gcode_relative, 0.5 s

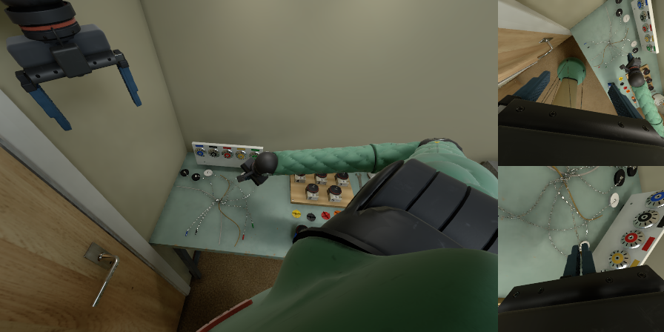R 576 -407 126, 54 4 -84, 83 17 54, 6. L 541 -52 635, 0 0 -100, 0 -100 0, 110. Camera 120 -56 845, 52 -42 -75, -63 -78 0

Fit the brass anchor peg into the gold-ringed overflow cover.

T1 G91 G1 X19.7 Y-32.6 Z5.6 A-7.1 B-4.5 C10.4 S0.4
T2 G91 G1 X0.2 Y-0.2 Z-0.1
